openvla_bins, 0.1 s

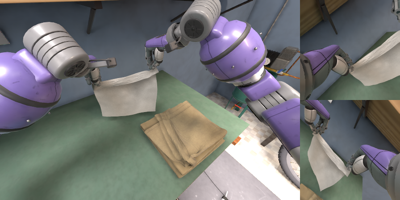R 12 -127 454, -8 55 83, -68 -64 36, 0, tips 15 48 121, 21 53 125, 4 54 126, -13 48 122. L -188 -62 426, -8 55 83, 29 81 -51, 0, tips 17 -44 122, 22 -58 126, 4 -59 125, -12 -54 122. Base. Head -18 42. Camera 497, 0 -74 -67

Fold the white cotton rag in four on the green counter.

121 134 121 128 132 132 0 128 128 128 128 128 128 128 128 128 128 128 128 120 131 123 128 132 131 1 128 127 128 128 128 128 128 128 128 128 128 128 128 128 128 128 128
